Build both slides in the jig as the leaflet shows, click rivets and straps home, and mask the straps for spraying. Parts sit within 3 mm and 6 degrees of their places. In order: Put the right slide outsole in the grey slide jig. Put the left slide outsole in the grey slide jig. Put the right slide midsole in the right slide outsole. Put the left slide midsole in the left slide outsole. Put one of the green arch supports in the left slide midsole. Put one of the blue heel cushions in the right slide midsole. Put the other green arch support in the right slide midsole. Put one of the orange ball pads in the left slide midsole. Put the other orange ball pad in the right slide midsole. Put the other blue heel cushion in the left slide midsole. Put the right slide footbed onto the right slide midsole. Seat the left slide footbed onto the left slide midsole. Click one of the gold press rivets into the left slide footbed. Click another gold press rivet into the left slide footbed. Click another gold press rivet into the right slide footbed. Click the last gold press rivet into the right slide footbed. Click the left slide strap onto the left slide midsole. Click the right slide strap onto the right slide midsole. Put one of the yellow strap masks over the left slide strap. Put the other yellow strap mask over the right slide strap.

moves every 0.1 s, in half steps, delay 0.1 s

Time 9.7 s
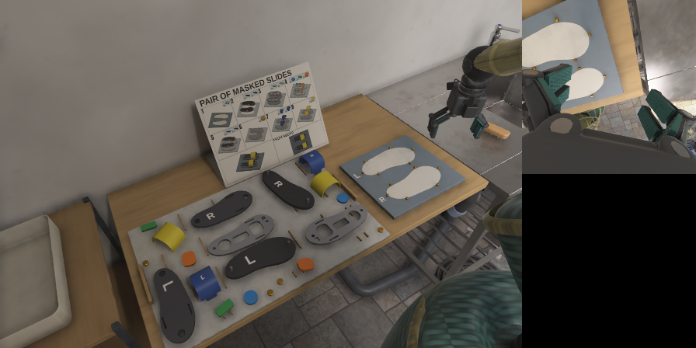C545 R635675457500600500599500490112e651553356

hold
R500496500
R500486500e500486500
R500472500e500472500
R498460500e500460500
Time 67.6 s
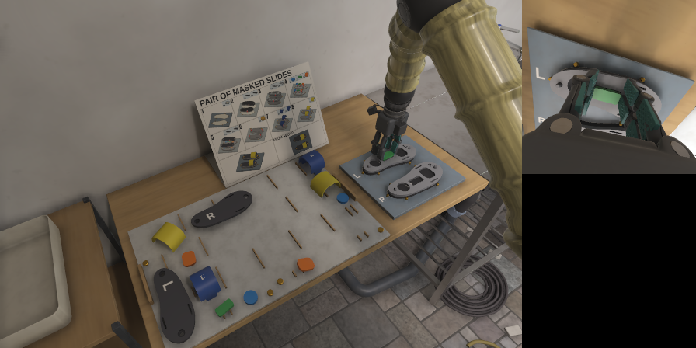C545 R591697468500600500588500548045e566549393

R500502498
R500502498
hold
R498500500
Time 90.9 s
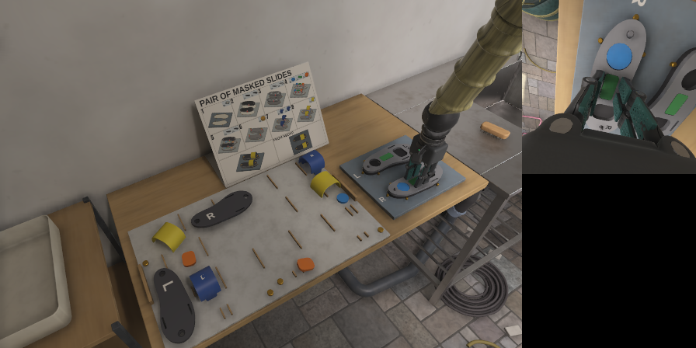C545 R609698436500600500453500588027e613530386

R464450484e466468460
R434460472500500498529e451472462
R404474463e434480470
R385490458498502500500e419488475
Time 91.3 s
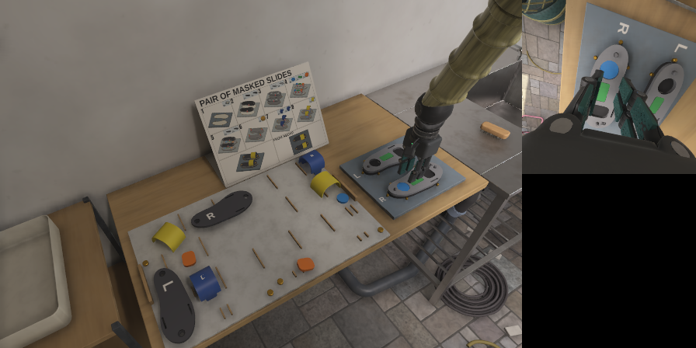C545 R599688433500600501453500588037e607524378

R375500457498504502500e411494476
R373502456500504502500e411498472
R375498455500504500500
R372498452500504502500
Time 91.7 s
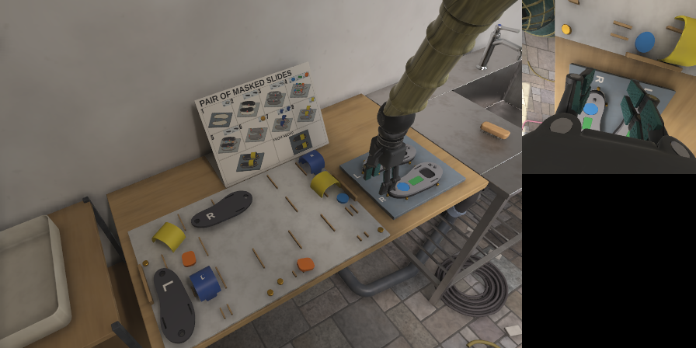C545 R572688424501600500455500589056e587522372

R371498454500504502500
R375500457500504502500
R375500457500506502500
R373500454e420512453
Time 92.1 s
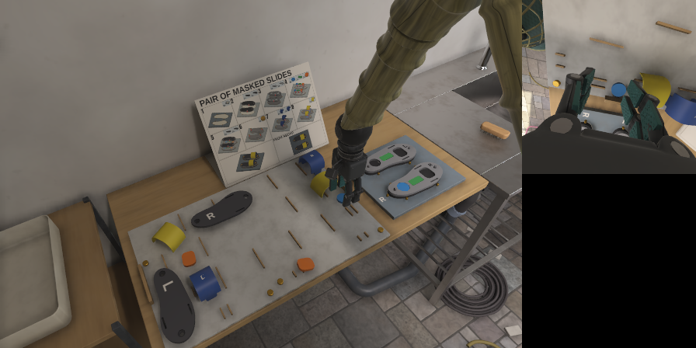C545 R545688414501600500458500591056e567523364

R371498454500504502500e421514449
R371498454500504502500e425516450
R373498456500504502500e427518450
R375500457500506502500e429522449
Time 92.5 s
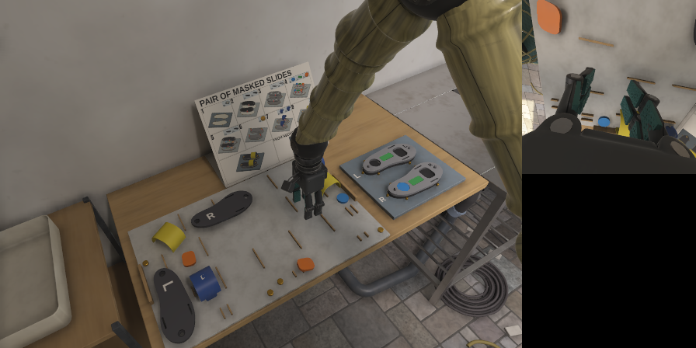C545 R514688403501600500461500592056e544527349

R375500457e433524447
R373498456500504502500e433528447
R373498456500504502500e437530448
R371498456500506502500e437534448
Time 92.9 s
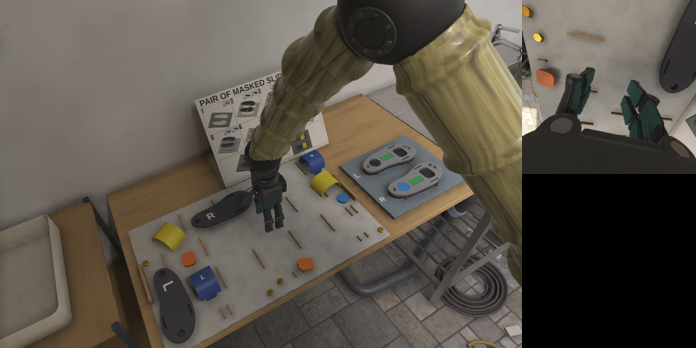C545 R491688395501600500464500593056e533531340

R371500456e439538448
R373500456500504502500e443540451
R373500454500504502500e444544453
R377498457e448546456
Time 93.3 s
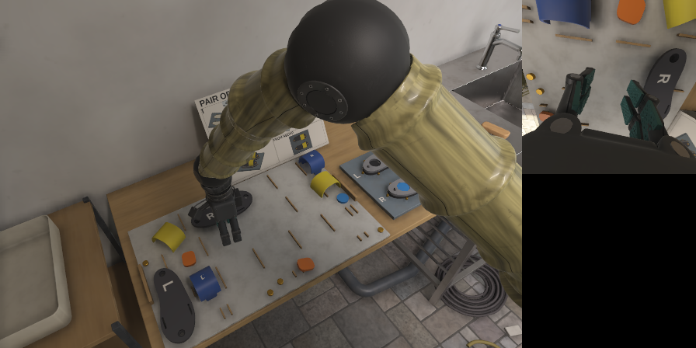C545 R463689385501600500467500595056e519540327

R387502460500502502500e453546464
R402508467e460544474
R431520477
R461530488
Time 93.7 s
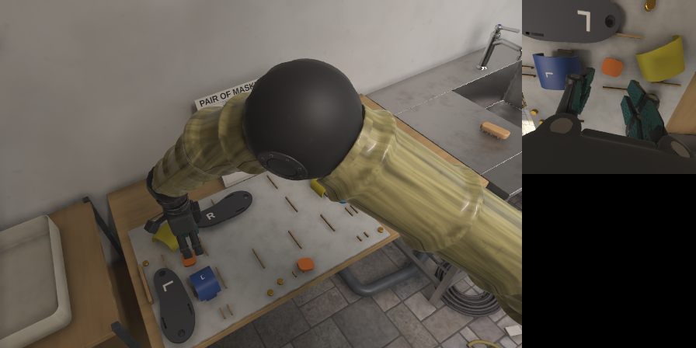C545 R439691377501600500469500595056e506552318

R484528496
R496518499
R502512500
R502508500
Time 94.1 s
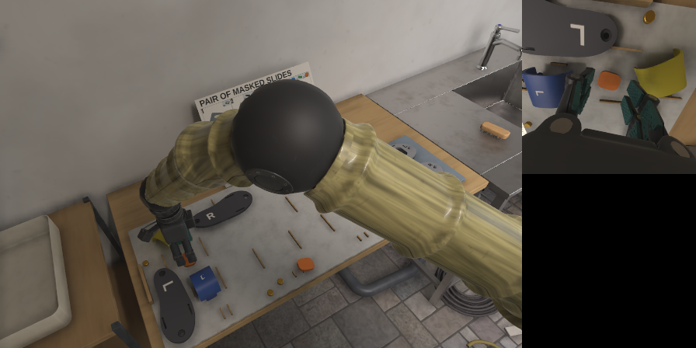C545 R437696376500600500469500595056e504555319

R502506502
hold
R500500500
hold
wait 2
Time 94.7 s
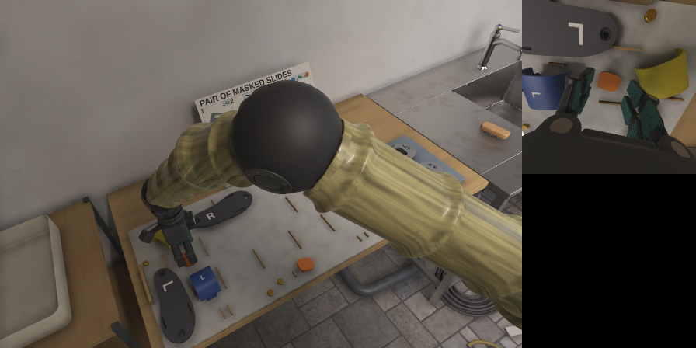C545 R437697376500600500469500595056e504556320

R500516500
R500532498500502500500
R500538498
R500530500
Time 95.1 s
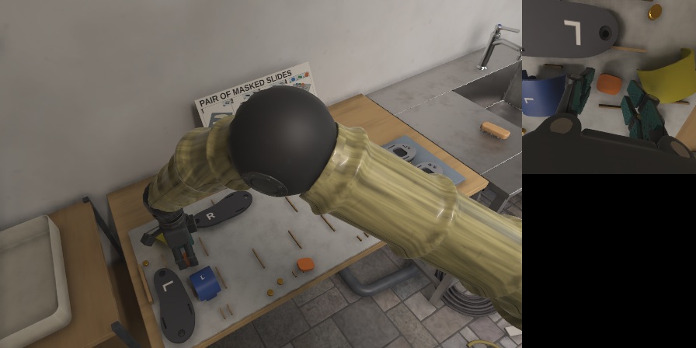C545 R437701376500600500469500595056e503558321

R500516500
R500506500500500500483
hold
hold
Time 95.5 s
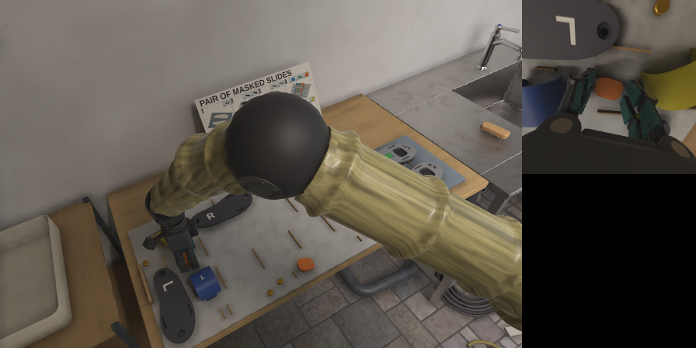C545 R437705376500600500470500595045e502561322

hold
R500496498
R502476500
R510456503e516472486
R532450517
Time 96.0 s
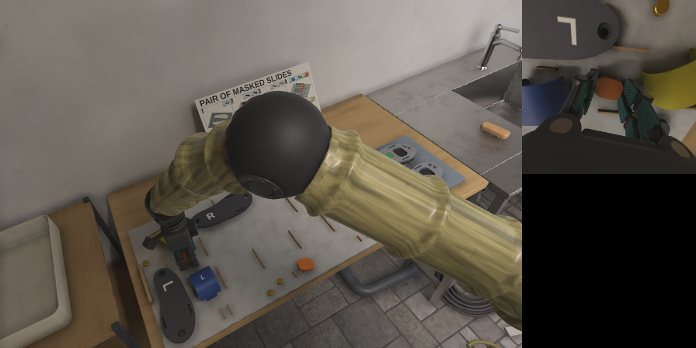C545 R437703376500600500469500595043e502559322

R558456531
R586470549500498500500
R606486559
R614492562500498500500e550458554
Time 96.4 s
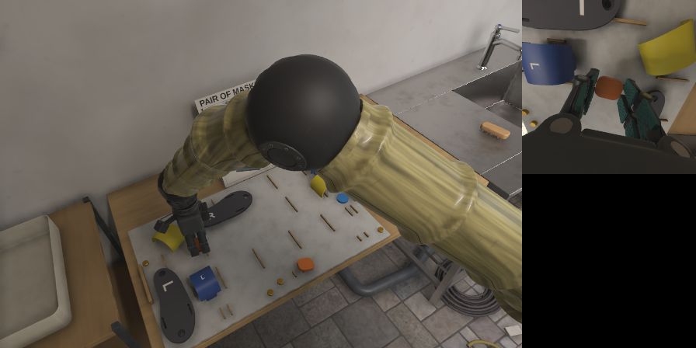C545 R451694384500600500469500595043e513547328

R616492562500496500500e550462554
R616494564500496498500
R614496564500496498500
R614496564500496498500
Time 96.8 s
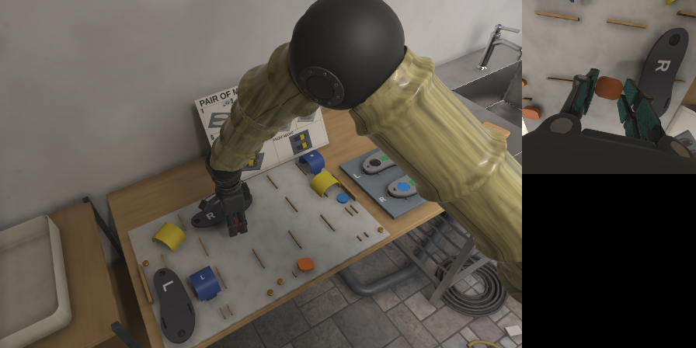C545 R473692396499600500467500594043e522541337

R616494564500494498500
R616494564e562478558
R614494562500496500500e564480556
R614494562500494500500
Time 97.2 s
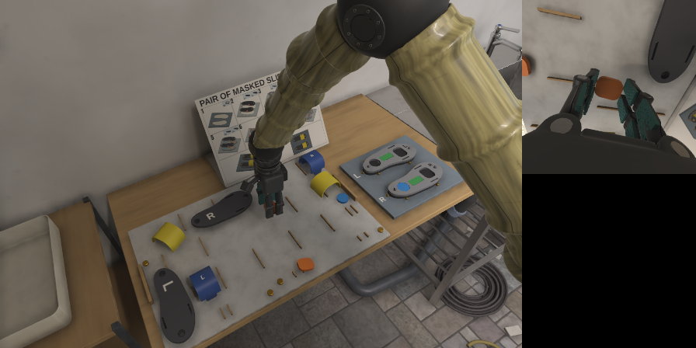C545 R498691410500600500463500593043e536535352

R616494564
R616494564500496498500
R614494564500494498500
R614494564e568494545
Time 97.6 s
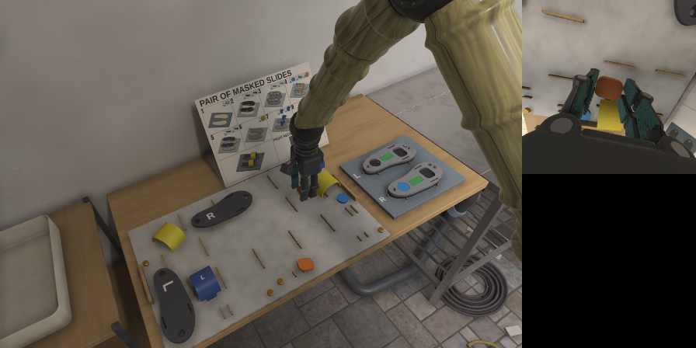C545 R526690426499600499459500591043e558531368

R616494564502496498500
R616494564502496498500
R614494564500494498500
R614494564500494498500
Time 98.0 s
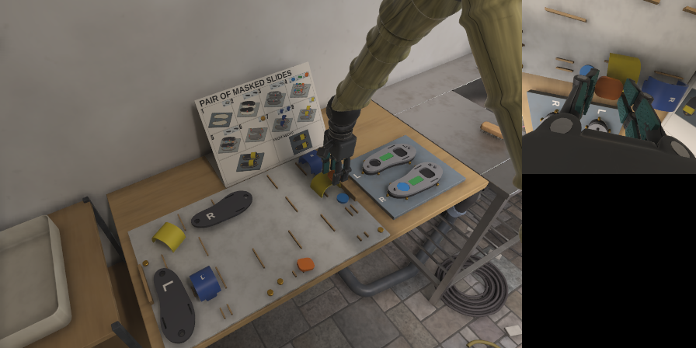C545 R551689439500600500456500590043e575530378

R614494564502496498500e573506535
R614494564502496498500e572508533
R614492564e574510534
R614492564500496500500e574512530
